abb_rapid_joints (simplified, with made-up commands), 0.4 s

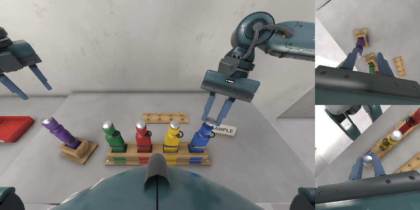R joints 113 52 -99 117 -47 89 95, 307 -151 248, -40 23 -89, 50 87 0, 25. L joints 114 73 -89 108 105 -111 89, 380 361 292, -1 0 -100, 77 -64 -1, 48. Torso joints 348. Base. Head 0 45. Camera 111 0 498, 71 0 -71, 0 -100 0
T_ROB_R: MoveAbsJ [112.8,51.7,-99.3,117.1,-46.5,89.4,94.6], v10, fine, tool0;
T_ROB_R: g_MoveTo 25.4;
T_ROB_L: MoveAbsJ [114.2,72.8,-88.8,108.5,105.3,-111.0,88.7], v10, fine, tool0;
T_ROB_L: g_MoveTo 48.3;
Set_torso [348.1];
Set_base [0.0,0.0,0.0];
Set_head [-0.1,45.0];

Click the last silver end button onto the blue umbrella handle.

T_ROB_R: MoveAbsJ [111.8,51.7,-99.8,117.6,-47.7,88.3,94.4], v30, fine, tool0;
T_ROB_R: g_MoveTo 0.1;
Set_base [0.1,0.0,0.0];
